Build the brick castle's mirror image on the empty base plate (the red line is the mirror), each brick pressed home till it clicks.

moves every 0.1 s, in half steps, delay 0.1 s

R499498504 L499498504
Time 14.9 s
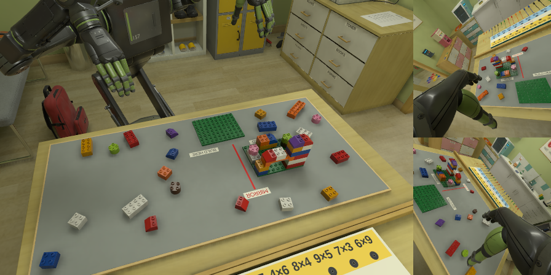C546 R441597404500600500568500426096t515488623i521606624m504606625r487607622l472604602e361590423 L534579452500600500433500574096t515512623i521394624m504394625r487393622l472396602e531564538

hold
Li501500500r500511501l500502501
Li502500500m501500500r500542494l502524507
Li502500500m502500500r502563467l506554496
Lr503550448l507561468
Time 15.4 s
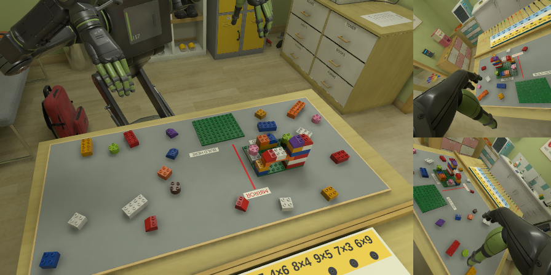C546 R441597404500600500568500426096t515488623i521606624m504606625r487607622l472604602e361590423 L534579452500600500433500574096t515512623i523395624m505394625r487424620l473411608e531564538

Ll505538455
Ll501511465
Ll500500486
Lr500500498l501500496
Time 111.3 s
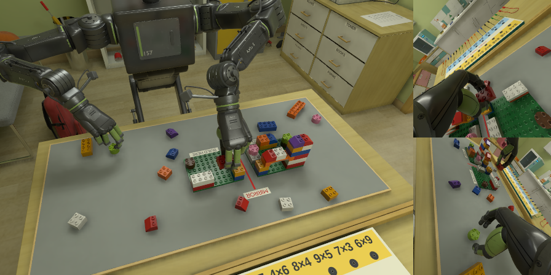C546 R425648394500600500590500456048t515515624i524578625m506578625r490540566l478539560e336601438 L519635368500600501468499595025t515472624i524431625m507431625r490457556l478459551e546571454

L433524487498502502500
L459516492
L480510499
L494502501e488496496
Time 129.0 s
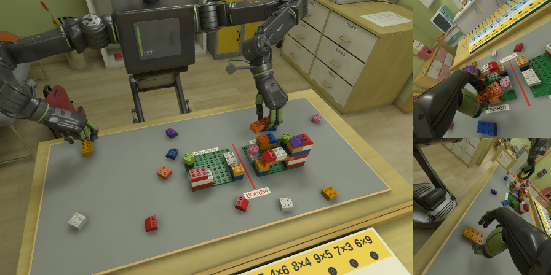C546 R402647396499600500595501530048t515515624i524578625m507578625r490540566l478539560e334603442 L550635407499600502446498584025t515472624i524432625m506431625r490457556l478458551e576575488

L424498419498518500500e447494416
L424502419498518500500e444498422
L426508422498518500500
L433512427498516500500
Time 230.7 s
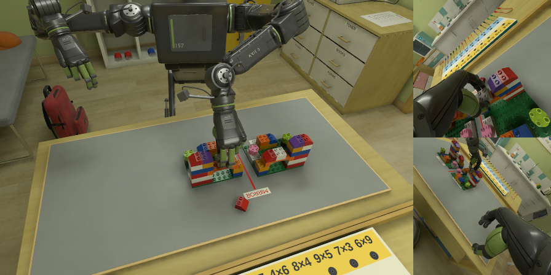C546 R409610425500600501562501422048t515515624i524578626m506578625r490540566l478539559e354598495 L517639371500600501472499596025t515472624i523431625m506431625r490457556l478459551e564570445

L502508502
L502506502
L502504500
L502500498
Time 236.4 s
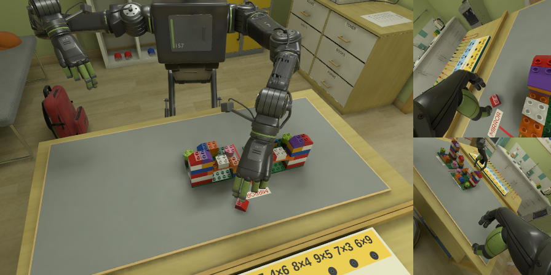C546 R409610425500600501562501422048t515515624i524578626m506578625r490540566l478539559e354598495 L529638348500600501536499593048t515485624i524422625m506422625r490459566l479461560e563589440

L504546501
L502532502
L502518502
L502508502
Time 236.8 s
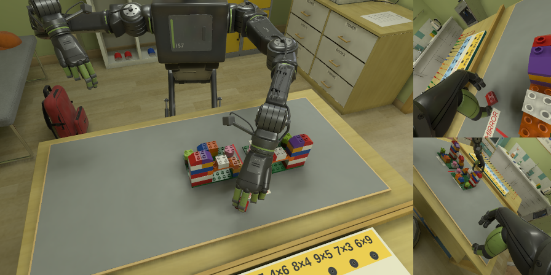C546 R409610425500600501562501422048t515515624i524578626m506578625r490540566l478539559e354598495 L530649346501600501539499592048t515485624i524422625m506422625r490459566l479461560e562596440

hold
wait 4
L499504504500502502500
L497514504502504502500t500499500
Re500502498 L499520504t500493500i500503500m500503500r500500499l500499499e486508496
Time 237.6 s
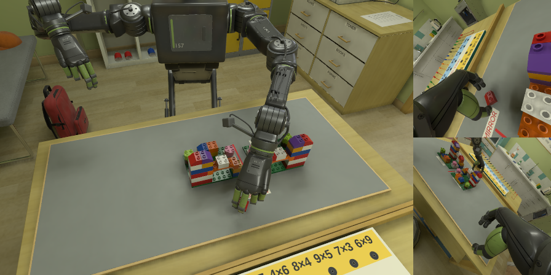C546 R409610425500600501562501422048t515515624i524578626m506578625r490540566l478539559e354598495 L530650347500600500539500592048t515485624i524422625m506422625r490459566l479461560e562597440

L501524504502502500500t500497500r500501500l501500500
L502520502t500489498i499506499m500505499r500500499l501500499
L502518502t500499500i500503500m500503500r500500501l500500501
L502510502t500493499i500503500m500503500r500500499l500500499
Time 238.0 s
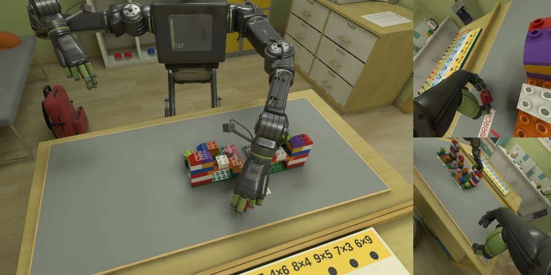C546 R409610425500600501562501422048t515515624i524578626m506578625r490540566l478539559e354598495 L529655347500600502541498591039t515479624i524425625m506425625r490460566l479461559e560599439

L501506504t500499501i500503501m500503501r500500501l500500501
Lt500491500i500511500m500511500
Li500511500m500511500
Lt501487496i499505498m500505497r500500499l500500499
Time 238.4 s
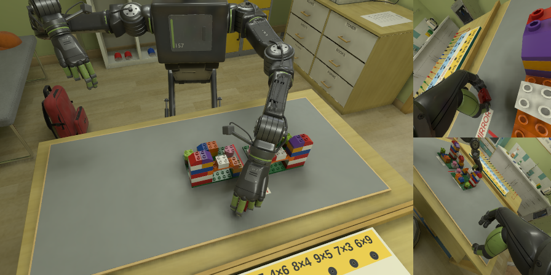C546 R409610425500600501562501422048t515515624i524578626m506578625r490540566l478539559e354598495 L529657347500600502541498591029t515474624i524430626m506430626r490460566l479461560e560600439

Lt503471489i498510496m499510494r500500497l501500497
Lt505459481i497516494m499515492
L502496502t504463483i498518494r500500497l501500497
L502492502t504463483i498522493m499520492r500500497l501500497
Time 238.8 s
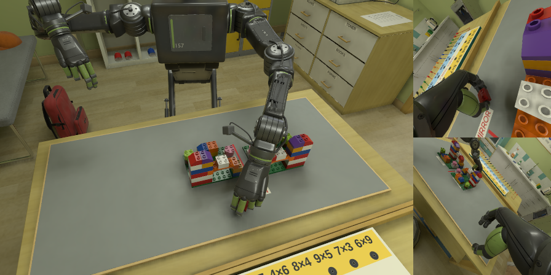C546 R409610425500600501562501422048t515515624i524578626m506578625r490540566l478539559e354598495 L529657347500600502541498591025t515471624i523431625m506431625r490460564l479461558e560600439

L502486502r500500497
L502472502r500500497l500500498
L502458502r500500497l500500498
L502444502
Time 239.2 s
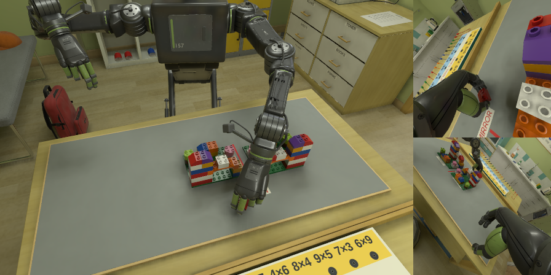C546 R409610425500600501562501422048t515515624i524578626m506578625r490540566l478539559e354598495 L529654347500600502541498591025t515471624i524431625m506431625r490460560l479461555e560599439

L501434504500498500500t505462482r500499498l500499498
L498428512500490500500
L495430526498482500500e532442514
L490436545498468500500r499499499l500499499e543426524
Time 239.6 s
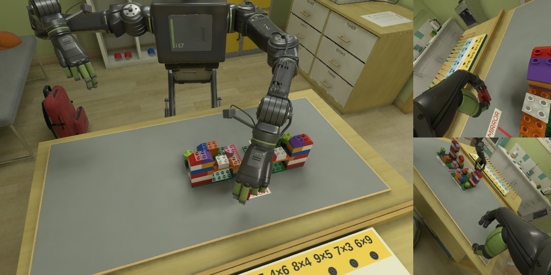C546 R409610425500600501562501422048t515515624i524578626m506578625r490540566l478539559e354598495 L529641348500600502538498593025t515471624i524431625m506431625r491459558l479460552e562591440

L487448565500454500500e540418532
L486468575500446502500
L484488575498444502500t504462482r500499499l500499499
L485504567498450502500
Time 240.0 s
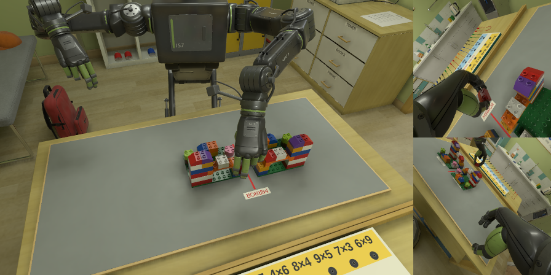C546 R409610425500600501562501422048t515515624i524578626m506578625r490540566l478539559e354598495 L527631361500600501506499600025t515471624i524431625m506431625r490459557l478459551e571574446

L487514555500458502500e489472507
L491516537502470502500e486482502
L495512522502484500500
L498506512
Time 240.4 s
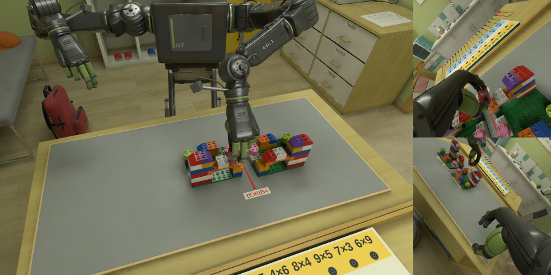C546 R409610425500600501562501422048t515515624i524578626m506578625r490540566l478539559e354598495 L524633372500600500474500597025t515471624i524431625m506431625r490458556l478458551e570567449

hold
hold
hold
hold
hold
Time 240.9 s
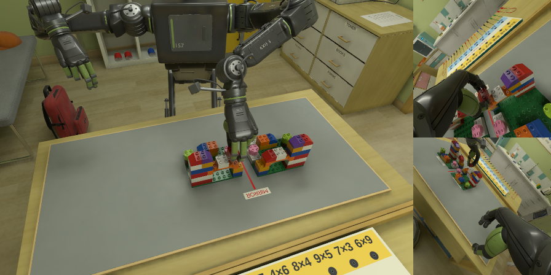C546 R409610425500600501562501422048t515515624i524578626m506578625r490540566l478539559e354598495 L524634373501600500472500596025t515471624i524431625m506431625r490458556l478458551e570567449

L502500502500498502500
L503504504501498506500
L503508504501498506500
L501508504501500504500
L499508504
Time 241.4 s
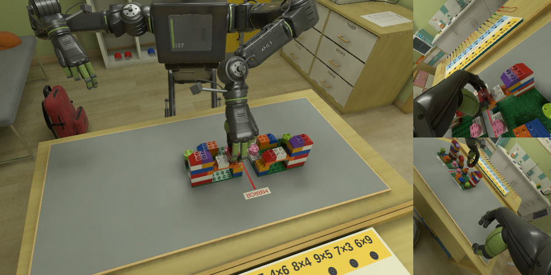C546 R409610425500600501562501422048t515515624i524578626m506578625r490540566l478539559e354598495 L524635374498600501471498596025t515471624i524431625m506431625r490458556l478458551e571568449

L502510502
L502510502
L500510502
L500508502
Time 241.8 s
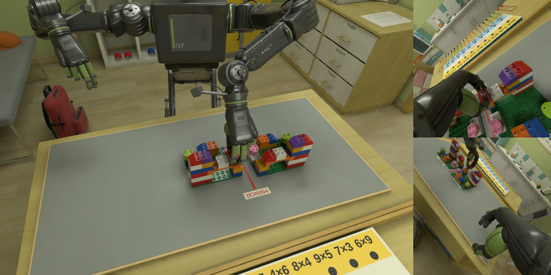C546 R409610425500600501562501422048t515515624i524578626m506578625r490540566l478539559e354598495 L524638374497600502471498596025t515471624i524431625m506431625r490458556l478458551e571569448

L500508502
L500508502
L500506502
L502506502
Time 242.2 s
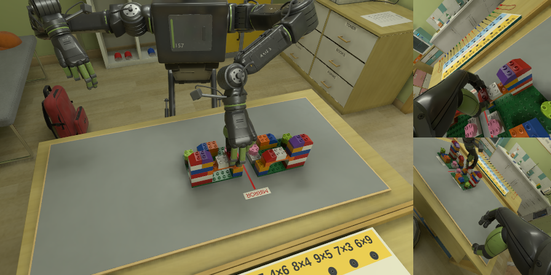C546 R409610425500600501562501422048t515515624i524578626m506578625r490540566l478539559e354598495 L523640374497600502471498596025t515471624i524431625m506431625r490458556l478458551e571571448

L502506502
L502502500
L502502498
L498502498
